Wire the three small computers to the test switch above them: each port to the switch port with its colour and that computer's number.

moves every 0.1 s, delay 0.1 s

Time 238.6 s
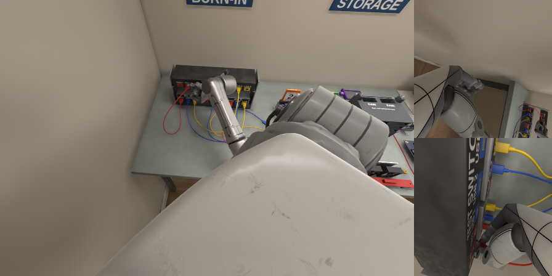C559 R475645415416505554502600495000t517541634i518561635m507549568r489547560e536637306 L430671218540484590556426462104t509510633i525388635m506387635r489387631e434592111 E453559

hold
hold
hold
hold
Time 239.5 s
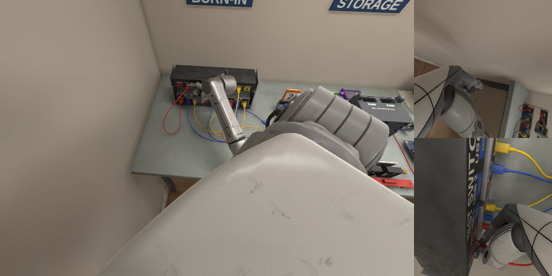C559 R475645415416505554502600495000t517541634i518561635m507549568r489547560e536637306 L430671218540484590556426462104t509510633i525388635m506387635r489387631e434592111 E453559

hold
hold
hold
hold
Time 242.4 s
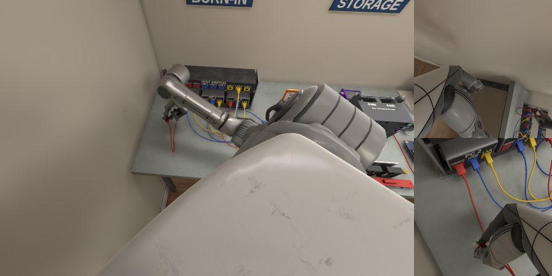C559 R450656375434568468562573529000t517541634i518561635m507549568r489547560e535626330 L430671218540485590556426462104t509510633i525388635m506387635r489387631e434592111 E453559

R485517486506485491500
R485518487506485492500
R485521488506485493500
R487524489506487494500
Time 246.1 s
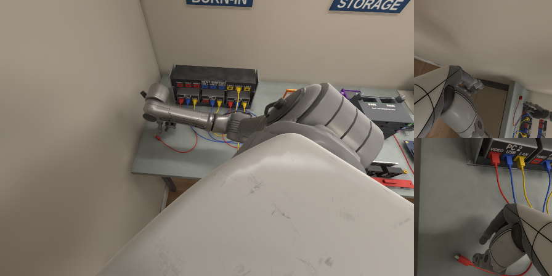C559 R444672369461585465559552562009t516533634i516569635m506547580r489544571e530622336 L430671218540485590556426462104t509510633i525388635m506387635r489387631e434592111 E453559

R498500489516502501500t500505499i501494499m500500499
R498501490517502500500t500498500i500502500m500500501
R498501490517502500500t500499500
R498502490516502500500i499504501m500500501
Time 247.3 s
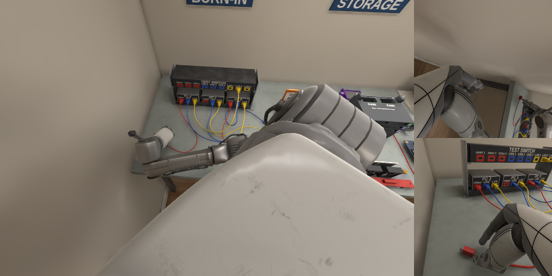C559 R440674360462587533565500576007t516534634i517568636m507547581r489544571e529631320 L430671218540485590556426462104t509510633i525388635m506387635r489387631e435592111 E453559

R501500501
R500500501
R496504504502501502500e496503493
R492509508503502504500e493506487
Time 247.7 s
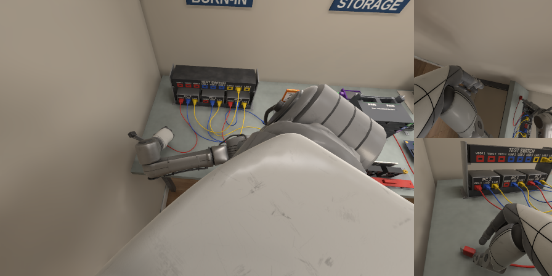C559 R440674360462587533565500576007t516534634i517568636m507547581r489544571e529631320 L430671218540485590556426462104t509510633i525388635m506387635r489387631e434593111 E453559

R494511506502501503500e494504490
R498511502
R501508501
R502504500
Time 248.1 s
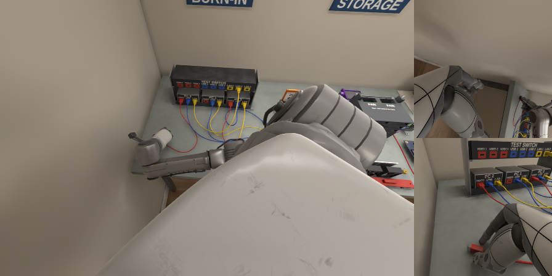C559 R437679362460584536566500575007t516534634i517568636m507547581r489544571e526633316 L430671218540485590556426462104t509510633i525388635m506387635r489387631e435592111 E453559

R501501500
hold
hold
Rt500502500i500497500
Rt501505500i501494500
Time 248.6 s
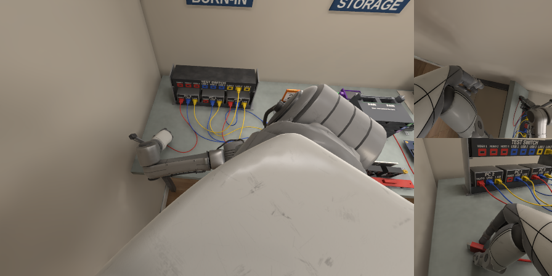C559 R437680362460584536566500575007t516534634i517568636m507547581r489544571e526633316 L430671218540485590556426462104t509510633i525388635m506387635r489387631e434592111 E453559

Ri501494500
Rt501504500i501494500
Rt500499500
Rt501513495i502485494m500500498r500500499
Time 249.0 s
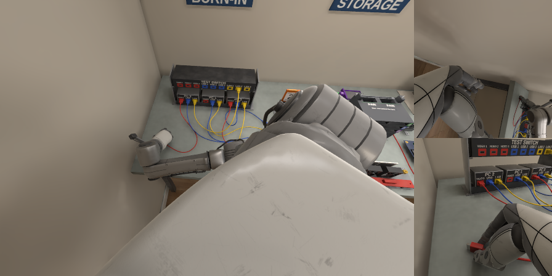C559 R437680362459584536566500575001t516537634i517562636m507547581r489544571e526633316 L430671218540485590556426462104t509510633i525388635m506387635r489387631e434592111 E453559

Rt503528488i505473486m500500496r500500497
Rt505539480i507465479
Rt504537481i507466480m500500497r500500497
Rt504537481m500500497r500500497
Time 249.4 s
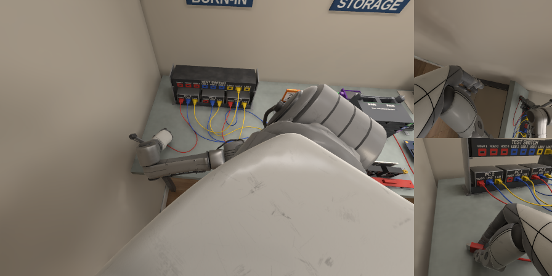C559 R437680362459584536566500575000t517539633i518559635m507547577r489544568e526633316 L430671218540485590556426462104t509510633i525388635m506387635r489387631e434592111 E453559

Rt505536482m500500497r500500497
Rt504536482m500500497r500500497
Rt505536482m500500497r500501497
R502498500t505536482m500500497r500501497
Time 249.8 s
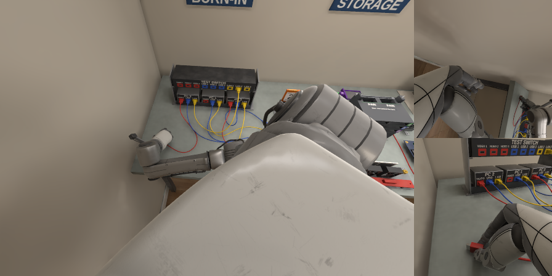C559 R437680362459584536566500575000t517539633i518559635m507547573r489544564e526633316 L430671218540485590556426462104t509510633i525388635m506387635r489387631e434592111 E453559

R502489500500501500500t505536482m500500497r500501497
R503478501500503501500t505536482m500500497
R506470503498505503500t505536482m500501497r499501498e499503492
R511467507495507504500t505536482e500504489
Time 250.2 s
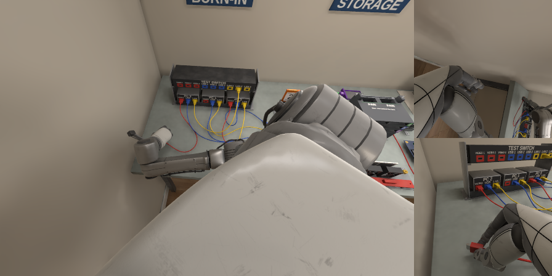C559 R438673363460584537569501573000t517539633i518559635m507547570r489545561e526633316 L430671218540485590556426462104t509510633i525388635m506387635r489387631e434592111 E453559

R513472508492509507500t505536482r500501499e502503493
R513478508490510510500t505536482
R513482509489509510500t505536482
R514483509489509510500t505536482
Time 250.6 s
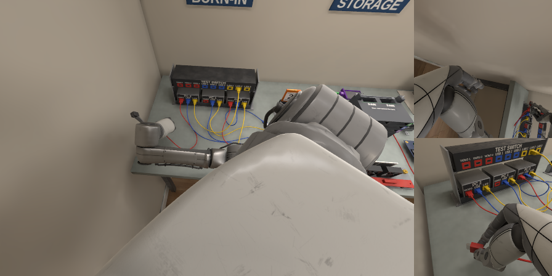C559 R443662366454583531576519562000t517539633i518559635m507548568r489546560e527635312 L430671218540484590556426462104t509510633i525388635m506387635r489387631e434592111 E453559

R514484508490510511500t505536482
R514484508491510512500t505536482
R515485509491509512500t505536482e505501496
R515485509491509512500t505536482e504501497
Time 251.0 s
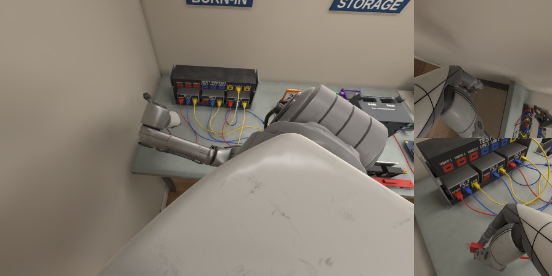C559 R448655369444579526579541546000t517539633i518559635m507548568r489546560e529636309 L430671218540484590556426462104t509510633i525388635m506387635r489387631e434592111 E453559

R515486510492510512500t505536482e504502495
R515487510493510513500t505536482e507501498
R516488510493509513500t505536482e508501498
R516488511493509513500t505536481e505502494
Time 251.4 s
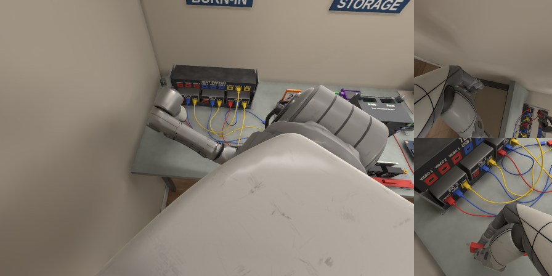C559 R454649374433569525574561529000t517539633i518559635m507548568r489546560e531636308 L430671218540485590556426462104t509510633i525388635m506387635r489387631e434592111 E453559

R515489511494510514500t505536481e502502492
R515491512495510514500t505536482
R515492513495509514500t505536482
R515493514496509514500t505536482
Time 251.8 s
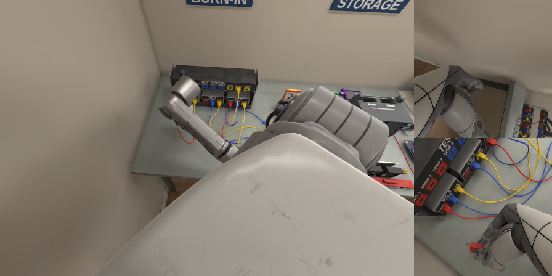C559 R459644379423557530562578512000t517539633i518560635m507548568r489546560e533637304 L430671218540485590556426462104t509510633i525388635m506387635r489387631e434592111 E453559

R516496515497510514500t505536482
R515498516497509515500t505536482
R513500517498509515500t505536482
R513502518498510515500t505536482e503502490
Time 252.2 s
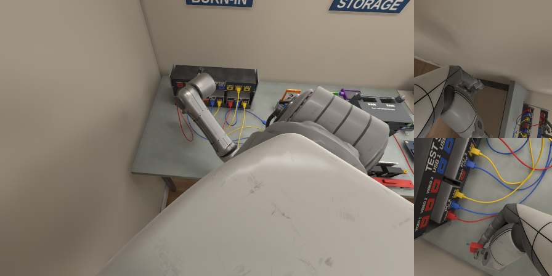C559 R465642387417540538544590500000t517539633i518560635m507548568r489546560e533638300 L430671218540485590556426462104t509510633i525388635m506387635r489387631e434592111 E453559

R513504518499510515500t505536482e503502490
R512505518500509515500t505536482
R511506519500509515500t505536482
R510506520500509515500t505536482
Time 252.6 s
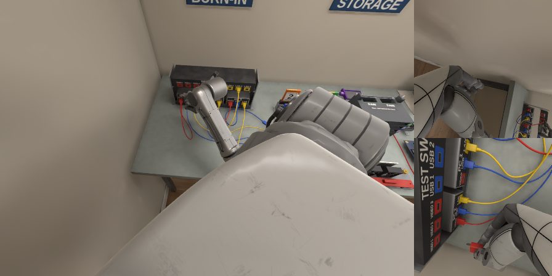C559 R470643395416521550521598494000t517540633i518560635m507548568r489546560e534639296 L430670218540485590556426462104t509510633i525388635m506387635r489387631e434592111 E453559

R510506522501508512500t505536482
R510505522501505508500t505536482
R507504519500502505500t505536482
R505503515t505536482
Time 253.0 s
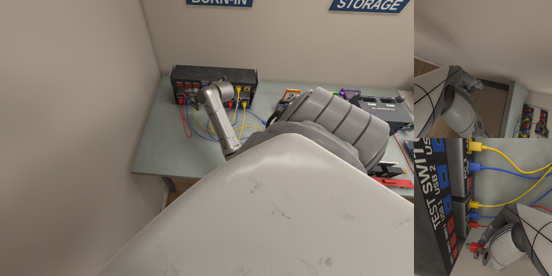C559 R474645405419508558504600493000t517540633i518560635m507548568r489546560e533639295 L430670218540485590556426462104t509510633i525388635m506387635r489387631e434592111 E453559

R502501508t505536482
R501500502t505536482
Rt505536482
Rt505536482
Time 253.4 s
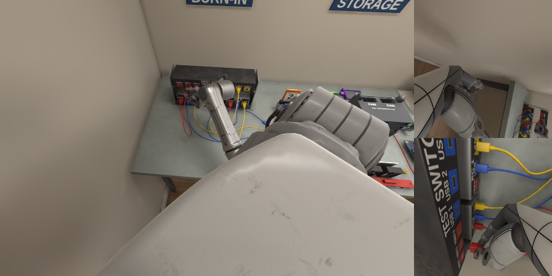C559 R474646408419507558503600493000t517540633i518560635m507548568r489546560e533638298 L430670218540485590556426462104t509510633i525388635m506387635r489387631e434592111 E453559

Rt505536482
R501500500500500501500t505536482
R502500502t505536482
R502500505500501501500t505536482
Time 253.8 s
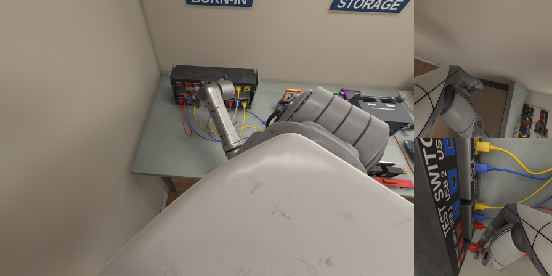C559 R474646409419507558503600493000t517540633i518560635m507548568r489546560e533639298 L430670218540485590556426462104t509510633i525388635m506387635r489387631e434592111 E453559

R501499506t505536482
R501499505t505536482
R501499504t505536482
R501499504t505536482
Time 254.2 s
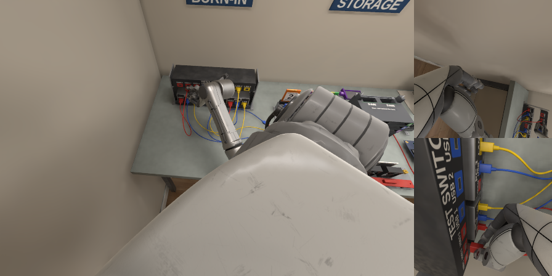C559 R475646411419506559502600493000t517540633i518560635m507548568r489546560e533638300 L430670218540485590556426462104t509510633i525388635m506387635r489387631e434592111 E453559

R501499503t505536482
R502499502t505536482
Rt505536482
Rt505536482
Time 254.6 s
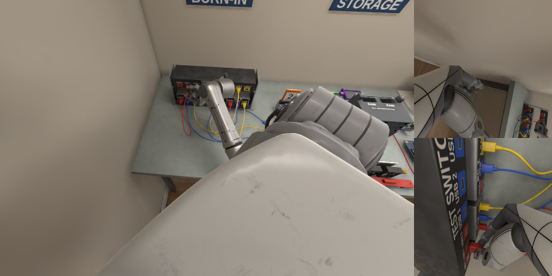C559 R475646412419506558502600493000t517540633i518560635m507548568r489546560e533638301 L430671218540484590556426462104t509510633i525388635m506387635r489387631e434592111 E453559

Rt505536482
Rt505536482
Rt505536482
Rt505536482
Rt505536482
Rt505536482
R502499503t505536482
Rt505536482
Rt505536482
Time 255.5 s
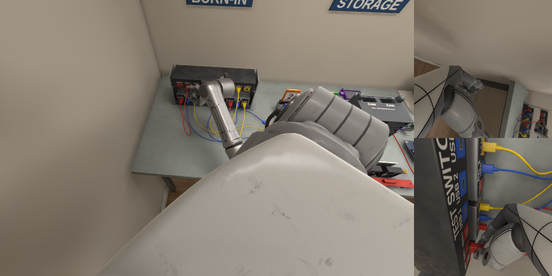C559 R475646412419506558502600493000t517540633i518560635m507548568r489546560e533638301 L430671218540484590556426462104t509510633i525388635m506387635r489387631e434592111 E453559

Rt505536482
Rt505536482
Rt505536482
R501499503t505536482
R501499505t505536482
R502500506t505536482
R502500506t505536482
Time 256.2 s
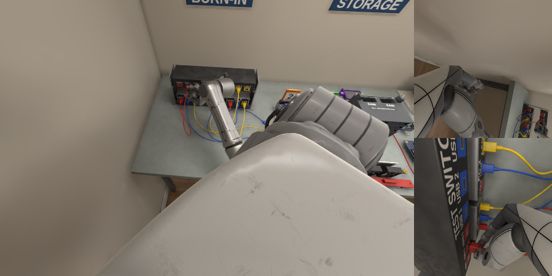C559 R475646413419506558502600493000t517540633i518560635m507548568r489546560e533638302 L430671218540484590556426462104t509510633i525388635m506387635r489387631e434592111 E453559

Rt505536482
R502500506t505536482
Rt505536482
Rt505536482
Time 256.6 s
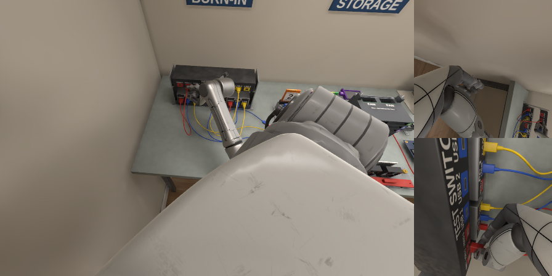C559 R475646413419506558502600493000t517540633i518560635m507548568r489546560e533638303 L430671219540484590556426462104t509510633i525388635m506387635r489387631e434592112 E453559

Rt505536482
R501500506t505536482
R502500508t505536482e503499505
R502500509t505536482
R502500510t504535482
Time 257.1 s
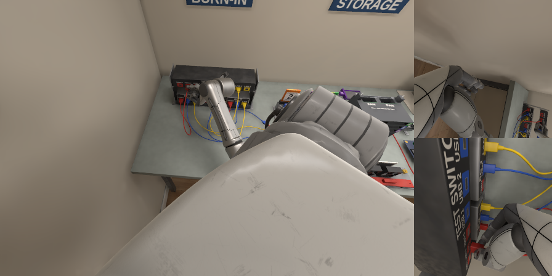C559 R475646414419506558502600493000t517540633i518560635m507548568r489546560e533638303 L430671219540484590556426462104t509510633i525388635m506387635r489387631e434592112 E453559

R502500511t504535482
Rt504535482
Rt504535482
Rt504535482
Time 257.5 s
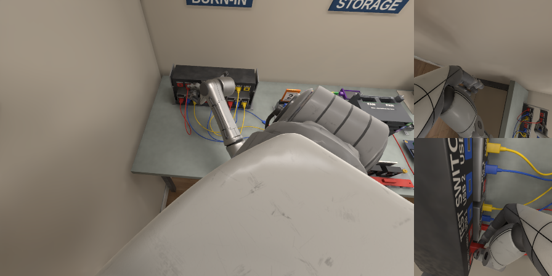C559 R475646415419506558502600493000t517540633i518560635m507548568r489546560e534637305 L430671219540484590556426462104t509510633i525388635m506387635r489387631e434592112 E453559

Rt504535482
Rt504535482
Rt504535482
Rt504535482
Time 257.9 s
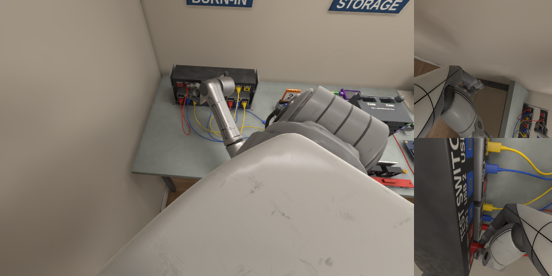C559 R475646415419506558502600493000t517540633i518560635m507548568r489546560e534637305 L430671219540484590556426462104t509510633i525388635m506387635r489387631e434592112 E453559

Rt504535482
Rt503531486i506469484
R502499503t501513496i502486495
R502499500t500499500i500501500
R501500500
hold
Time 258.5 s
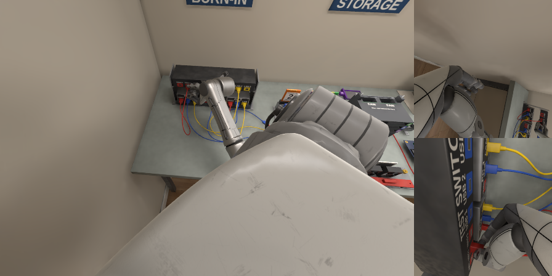C559 R475646414419506558502600493000t517539634i517561636m507548568r489546560e534637303 L430670218540485590556426462104t509510633i525388635m506387635r489387631e434592111 E453559

R503499498t500500499i500500499
R505499497t500499500i500502500
R507499495t499496500i499505500m500500502r500499502
R509499494t499495501i499506500m500498504r500499506
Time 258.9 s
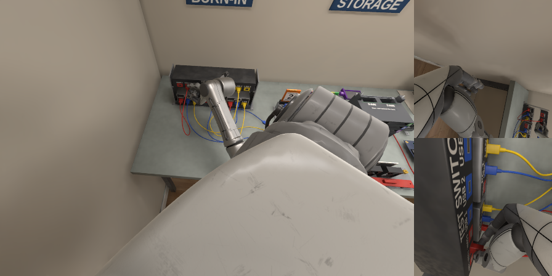C559 R476646413419506559502600493003t516537633i517563635m507548568r489546560e534638302 L430670218540485590556426462104t509510633i525388635m506387635r489387631e434592111 E453559

R509499489t499497501i499504500m500499508r500499507
R506499482m500500505r500499506
R503499473m500500503r500499505
R501497468m500500502r500499504
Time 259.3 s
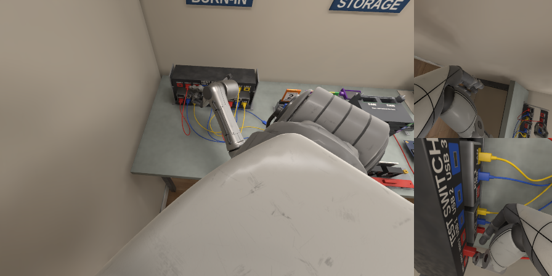C559 R479646408419506559502600493009t516532634i517568635m507547575r489545567e536639297 L430670218540485590556426462104t509510633i525388635m506387635r489387631e434592111 E453559

R499493464m500500502
R499488462m500500502e502502468
R507486466m500500502
R520486473m500500502
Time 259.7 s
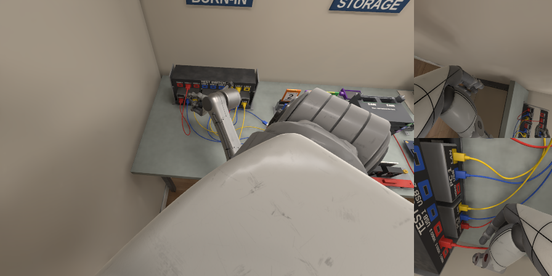C559 R478643393419506559502600493009t516533635i516568635m507547577r489544571e536640284 L430671218540485590556426462104t509510633i525388635m506387635r489387631e434592111 E453559

R534487478m500500502
R545489481m500500502
R551491485e540495483
R553493489e543492485
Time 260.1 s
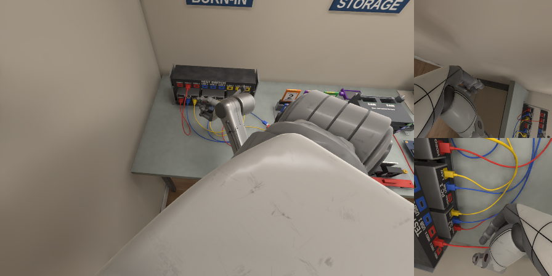C559 R492637382420506559502600493009t516533635i516568635m507547579r489544571e545640274 L430671218540484590556426462104t509510633i525388635m506387635r489387631e434592111 E453559

R554495491e542490486
R554495491
R554495491
R552495492
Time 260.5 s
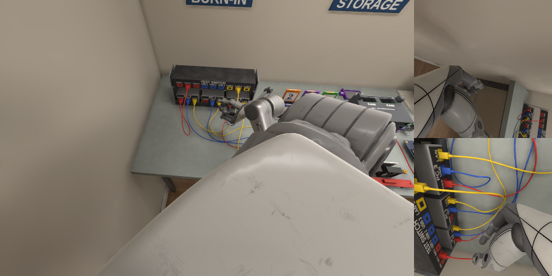C559 R515635378419506559502600493009t516533635i516568635m507547580r489544571e563635267 L430671218540485590556426462104t509510633i525388635m506387635r489387631e434593111 E453559

R548495493
R544496493
R538497494
R531497495
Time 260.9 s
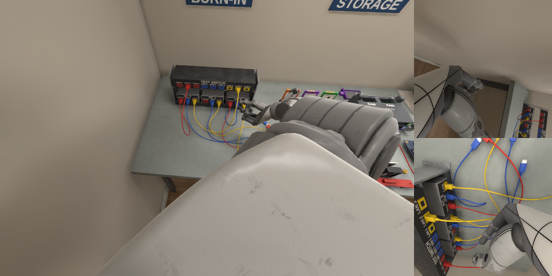C559 R536633374419506559502600493009t516533635i516568635m507547580r489544571e577629261 L430671218540485590556426462104t509510633i525388635m506387635r489387631e434592111 E453559

R519498497
hold
hold
hold
